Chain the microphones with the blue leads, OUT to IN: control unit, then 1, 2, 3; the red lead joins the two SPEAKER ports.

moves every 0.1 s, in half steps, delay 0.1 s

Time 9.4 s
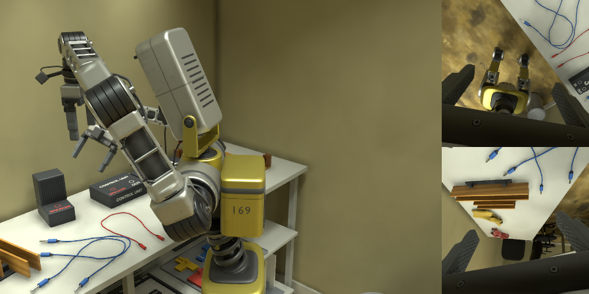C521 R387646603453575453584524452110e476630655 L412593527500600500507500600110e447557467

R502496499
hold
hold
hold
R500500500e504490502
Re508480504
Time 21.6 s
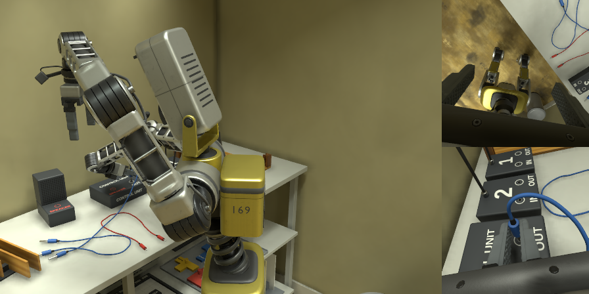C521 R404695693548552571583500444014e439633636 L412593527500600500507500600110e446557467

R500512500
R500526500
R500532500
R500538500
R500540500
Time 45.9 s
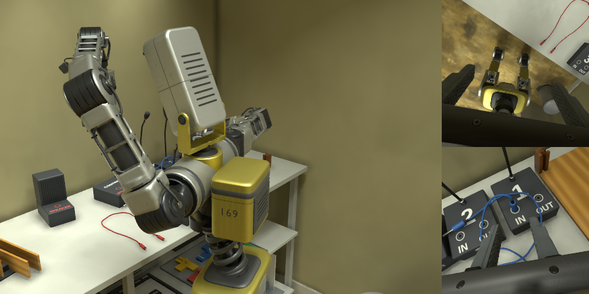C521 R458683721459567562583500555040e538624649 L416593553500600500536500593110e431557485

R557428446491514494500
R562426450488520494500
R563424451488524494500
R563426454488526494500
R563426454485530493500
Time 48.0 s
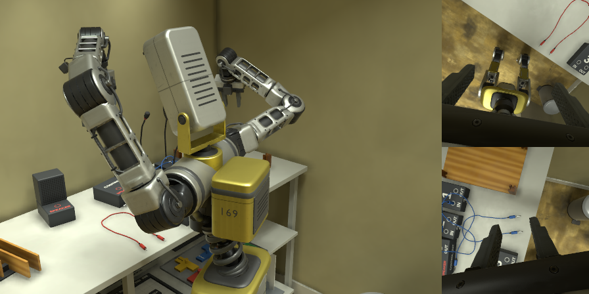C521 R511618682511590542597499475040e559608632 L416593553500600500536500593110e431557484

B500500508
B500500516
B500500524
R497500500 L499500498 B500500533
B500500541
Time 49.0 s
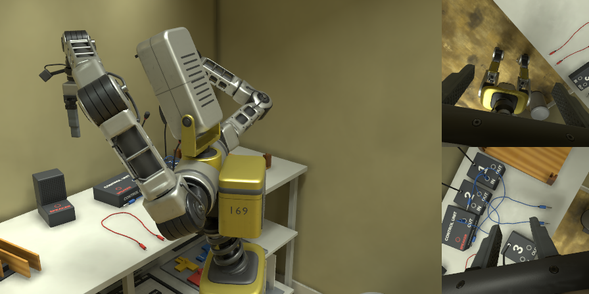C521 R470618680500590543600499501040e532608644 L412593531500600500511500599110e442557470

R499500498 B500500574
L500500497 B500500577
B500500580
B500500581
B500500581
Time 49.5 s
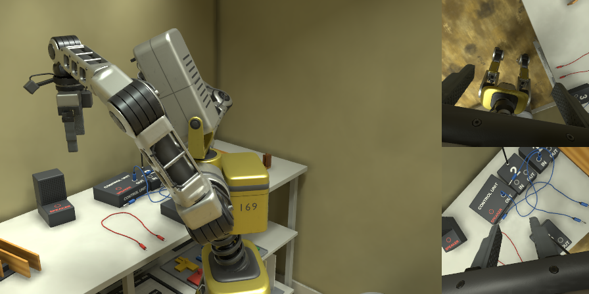C521 R426618665488590541595499530040e497608649 L414593505500600500482500598110e461557456

B500500581
B500500580
B500500578
B500500575
B500500571
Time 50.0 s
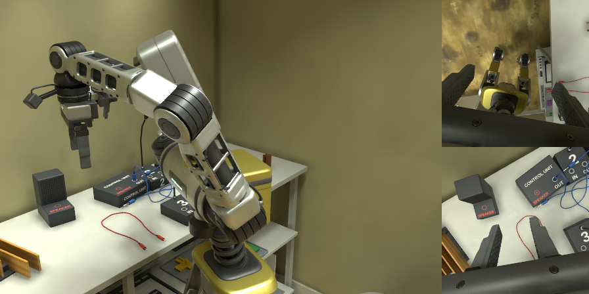C521 R384618633475590535580499560040e453608641 L426593479500600500450500587110e488557448

B500500566
B500500560
L500500503 B500500554
R501500502 B500500548
B500500541
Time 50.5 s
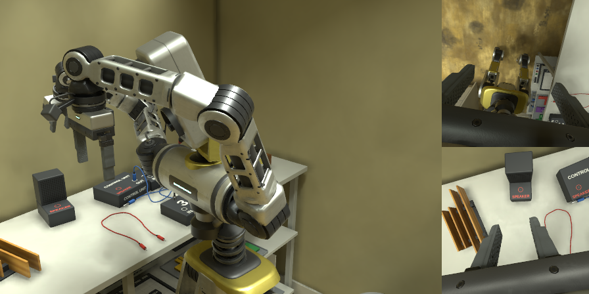C521 R363618606467590529565499576040e428608628 L438593465500600500432500574110e505557448

B500500533
R501500502 B500500525
B500500517
R500500503 L498500501 B500500509
R500500503 B496500502
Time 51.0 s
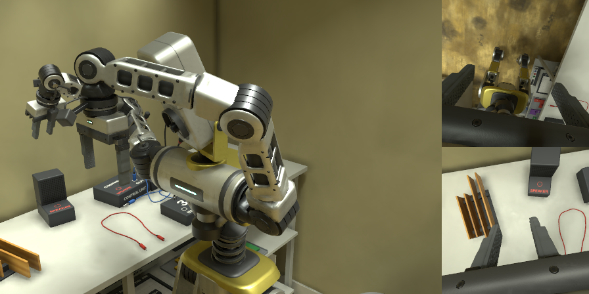C521 R357618594465590526558499582040e420608621 L443593460500600500426500568110e512557449

B486500499
B472500500
R505498504498500501500 B459500500
B449500500
B443500500
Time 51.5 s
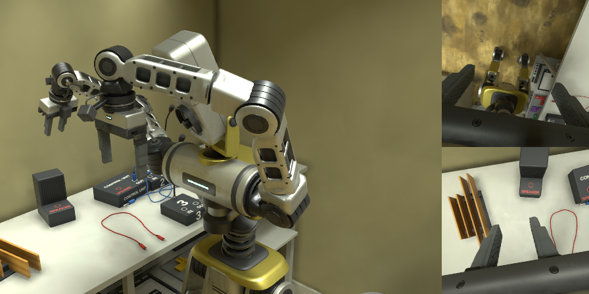C521 R368618607465590525558500581040e432608634 L454593472500600500426500568110e523557461

B440500500
B440500500
B444500500
B451500500
B461500500
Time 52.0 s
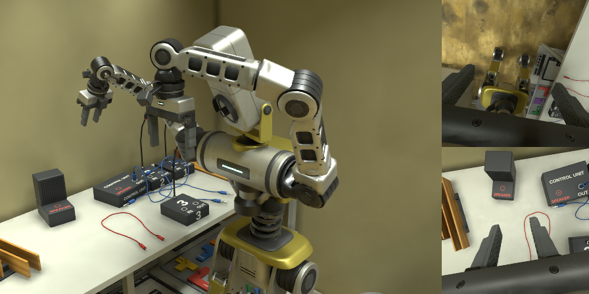C521 R388618628465590525558500581040e449608653 L474593494500600500426500568110e541557480

B473500500
B486500500
B497500497
B501500489
B501500478
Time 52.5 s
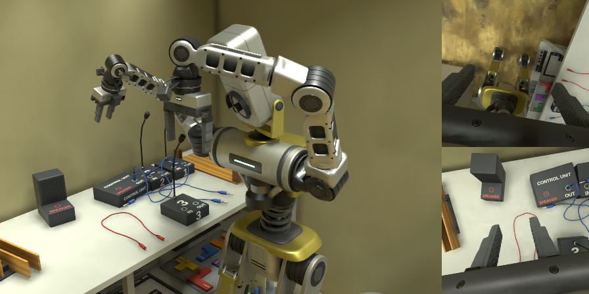C521 R395618636465590525558500581040e459608663 L480593501500600500427500568110e549557490

R501500504 B500500467
R502500506 B500500457
L498500501 B499500448
B499500440
R503500500 B500500434
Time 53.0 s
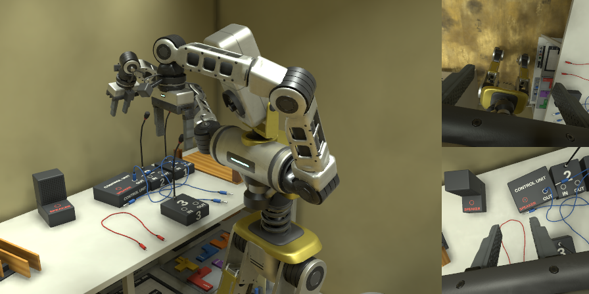C521 R407618657469590531570500571040e472608672 L471593510500600500438500579110e539557488

B500500429
R500500500 B500500425
B500500422
R501500502 B500500422
B500500423
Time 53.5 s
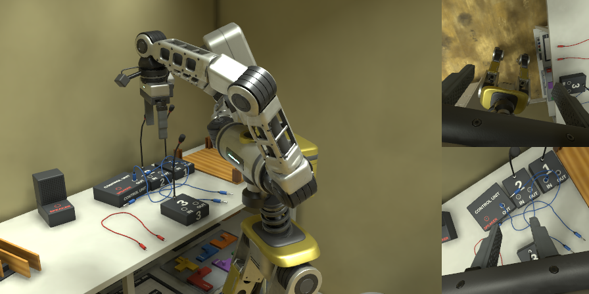C521 R442618693480590538589500546040e511608687 L456593533500600500466500594110e512557492

L500500500 B500500426
B500500430
B500500435
B500500442
B500500451
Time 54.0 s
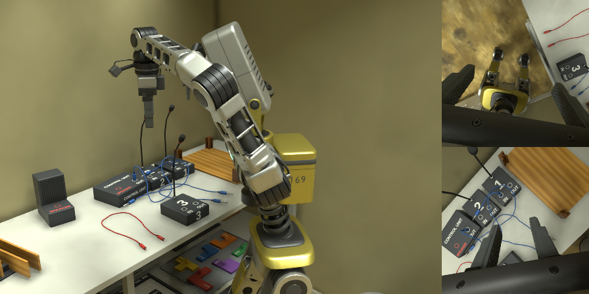C521 R475618711490590542597500524040e538608690 L451593553500600500489500599110e497557499

B500500460
R497500500 B500500469
B500500480
L499500498 B500500491
R498500497
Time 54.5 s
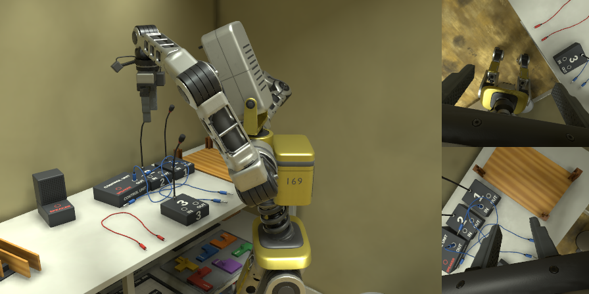C521 R493619717495590543599500511040e556608688 L450593563500600500501500600110e487557505

L500500497
R500500500
hold
hold
hold
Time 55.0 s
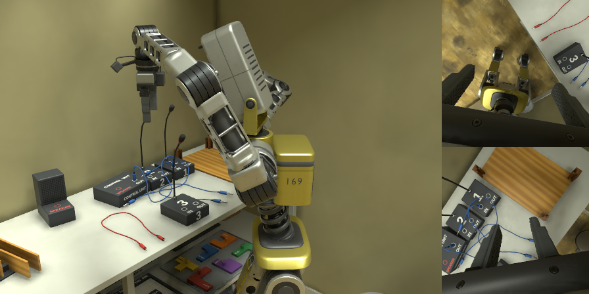C521 R492619717495590543599500511040e555608688 L450593563500600500501500600110e487557504

R496506495497504500500
R491514491492508499500e494486499
R484526485484512499500e492480499
R476536478477516499500e486478501
R471544474473520500500e481476501
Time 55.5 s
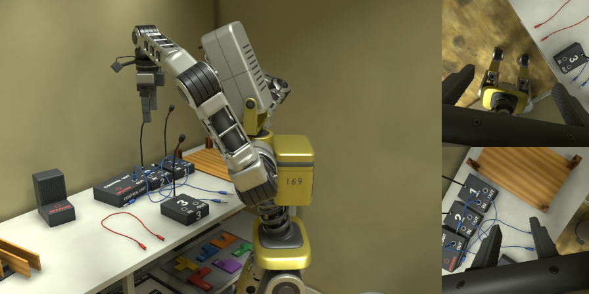C521 R490623714499594535600500504040e554606688 L450593563500600500501500600110e487557504

R469546471471524501500e478472501
R466548470472524503500e482472499
R464548472471524504500e482472499
R463548473469524505500e480484503
R461548474470524507500e477502509
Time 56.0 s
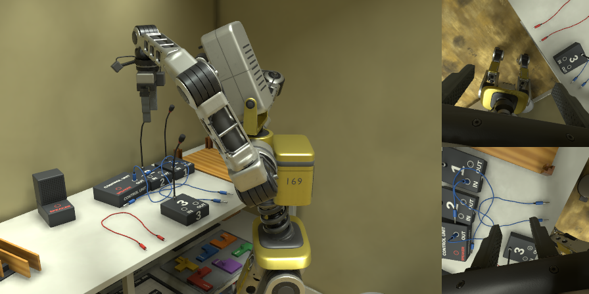C521 R479637706502600505598500480040e547598688 L450593563500600500501500600110e487557504

R460548475473524507500
R456548477473524510500
R455550479474522512500
R454550481474524512500
R449550485474524512500
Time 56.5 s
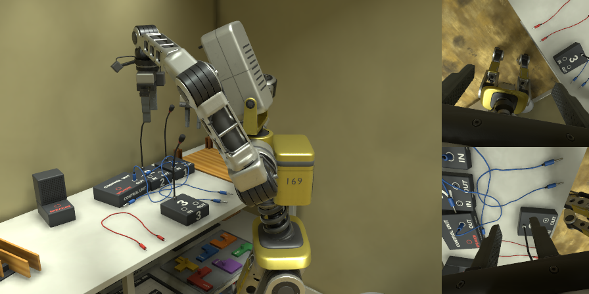C521 R468651700491598480591500458040e542604692 L450593563500600500501500600110e487557504

R445552488475524513500
R438556496476524515500
R431560503477526516500
R425564513480526517500
R424566521482526516500
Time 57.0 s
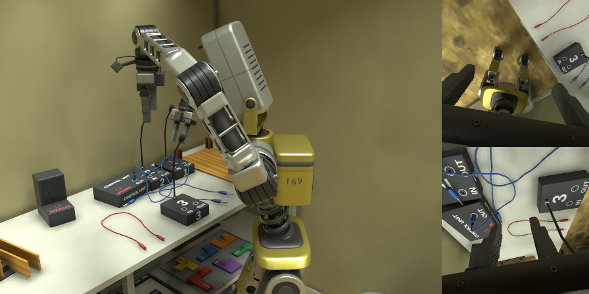C521 R452665699473590464580500439040e535610695 L450593563500600500501500600110e487557504

R428564523486524515500
R435564523488524514500
R444562521489526513500
R450560519491526511500
R454558519494524512500
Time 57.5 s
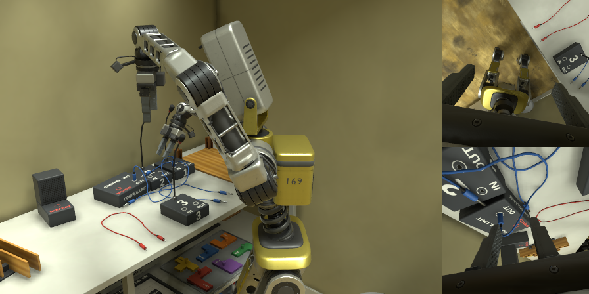C521 R432684706452579462561499421040e522622697 L450593563500600500501500600110e487557504

R460554517495522511500
R472542513496518508500
R481528509496514505500
R492514506
hold
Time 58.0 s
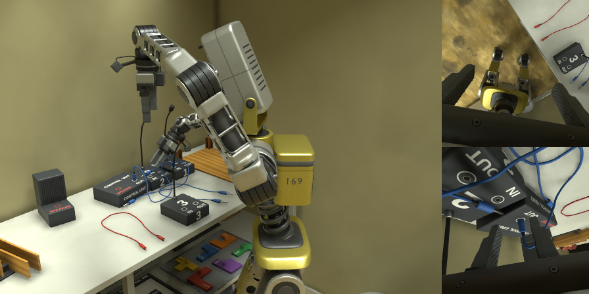C521 R426694709442574467549499413040e518626697 L450593563500600500501500600110e487557504

hold
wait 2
R490504510
R480510520
R470518530501498502500
R469526535501496502500
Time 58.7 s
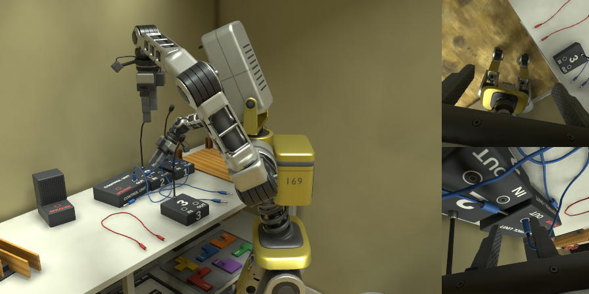C521 R423695712442574467549500413040e512632695 L450593563500600500501500600110e487557504

R472530530
R478530521
R487530512
R495528506
R500524503
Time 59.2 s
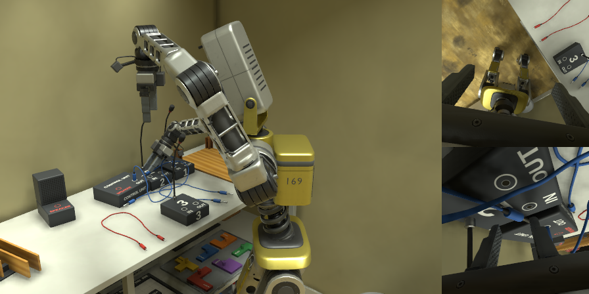C521 R417703718442574466551500414040e500641691 L450593563500600500501500600110e487557504

R500518500
R500510500
hold
hold
R500500500500498500460
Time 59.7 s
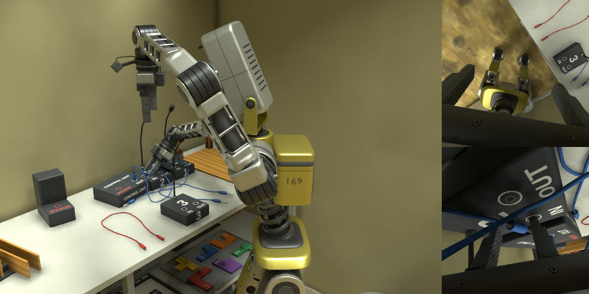C521 R417706718442574466551500414040e499642690 L450593563500600500501500600110e487557504

hold
hold
hold
hold
hold
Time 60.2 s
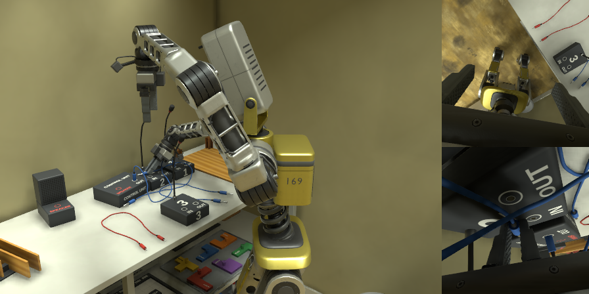C521 R417706718442574466551500414014e498642690 L450593563500600500501500600110e487557504

R506488498500504497500
R511474492502506493500
R528462477506504491500
R542454462508498487500
R556444454508490484500
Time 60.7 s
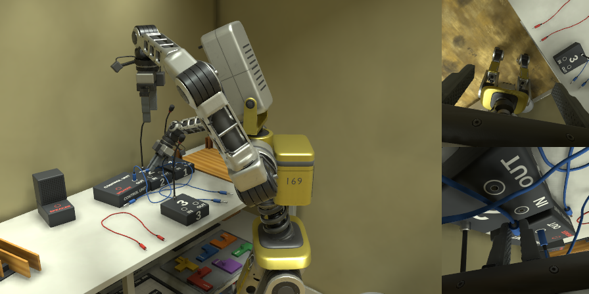C521 R421700714446578470549500413014e507636694 L450593563500600500501500600110e487557504

R564436448510480483500
R567436449511472482500
R565442453511468485500
R561448458511466485500
R557454463512466486500
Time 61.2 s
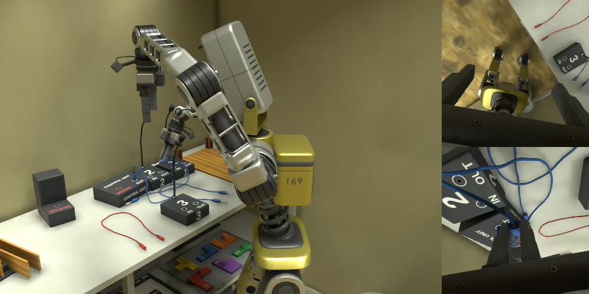C521 R438684702465588470566501425014e524620697 L450593563500600500501500600110e487557504

R552460472512466486500
R549464482513468488500
R541470492516468488500e512496499
R538476502518470487500
R531482509521470487500
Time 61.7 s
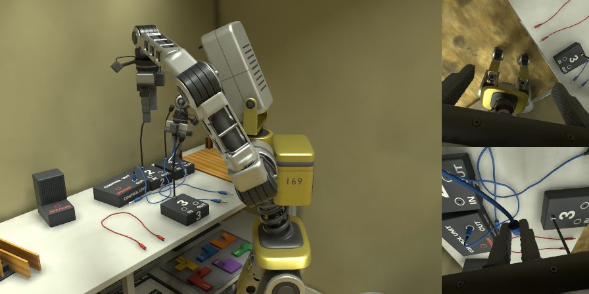C521 R453674697486596477587501452014e531615696 L450593563500600500501500600110e487557504

R527486517522472489500
R525490524523472491500
R522492531523472491500
R517496537524474492500
R513500542527474493500
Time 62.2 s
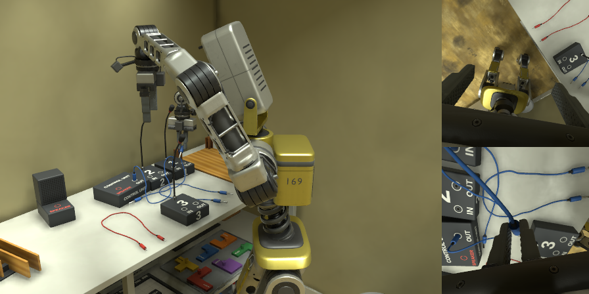C521 R459671704499600496597500476014e531614696 L450593563500600500501500600110e487557504

R511502546528476494500
R509502550528476497500
R506504552529476499500
R503508555529476499500
R500510557529476499500
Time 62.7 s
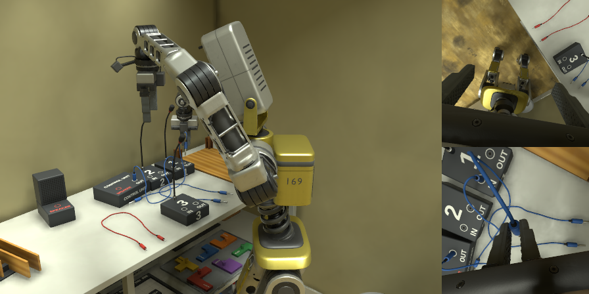C521 R461672716500598521600500498014e532613696 L450593563500600500501500600110e487557504

R498512558530476500500
R497514557530476503500
R496518555529476506500
R494522556529476506500e510494497
R491526556528476507500e507504500
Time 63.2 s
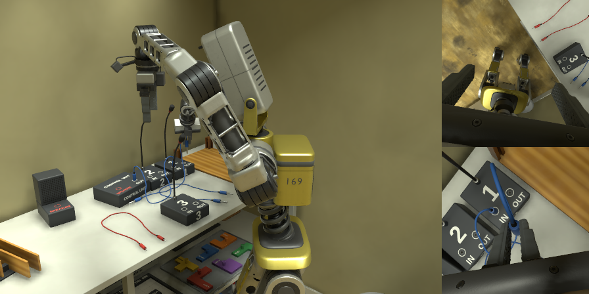C521 R460676732490588546598500521014e534610695 L450593563500600500501500600110e487557504

R487532557529478509500e503504500
R483538555528478512500
R482544550525480511500
R480548544521482509500
R484542532518486507500
